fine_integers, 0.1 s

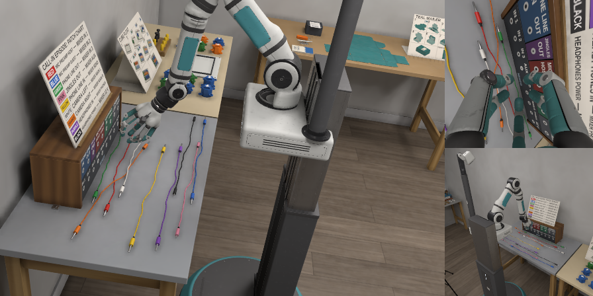R 558 10 192, 60 15 -78, 40 -91 13, 39, tips 0 -28 147, 26 -8 147, 16 22 147, -16 22 147, -26 -8 146. Camera 221 1493 1169, 0 -84 -55, -99 -8 13
55818,1019,19153,-28770,-6685,-10281,3910,0,-2802,14684,2594,-849,14673,1632,2240,14674,-1572,2186,14690,-2577,-810,14634

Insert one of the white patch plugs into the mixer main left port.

55425,1483,18390,-28319,-4586,-10464,3935,0,-2800,14688,2609,-811,14646,1583,2216,14702,-1583,2217,14702,-2609,-811,14646
